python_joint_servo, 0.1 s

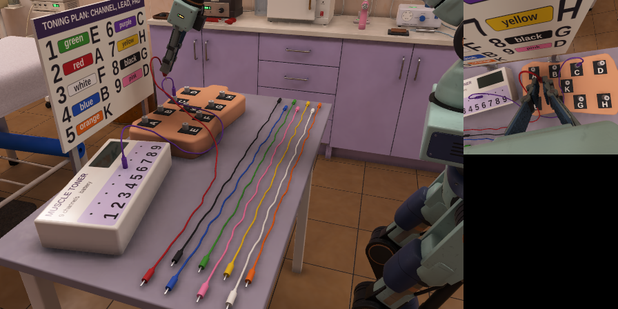R joints 8 50 23 64 -17 46 -1, 767 75 226, 40 11 -91, 25 -97 -1, 11. Torso joints 387. Base. Camera 133 965 549, 38 -78 -49, -90 -44 -1
arm.servo_j([0.143, 0.864, 0.405, 1.117, -0.303, 0.795, -0.022])
arm.gripper.move(0.011)
torso.move(0.387)
base.move(0.000, 0.000, 0.000)

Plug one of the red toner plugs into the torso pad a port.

arm.servo_j([0.023, 0.888, 0.294, 1.148, -0.351, 0.609, 0.186])
arm.gripper.move(0.006)
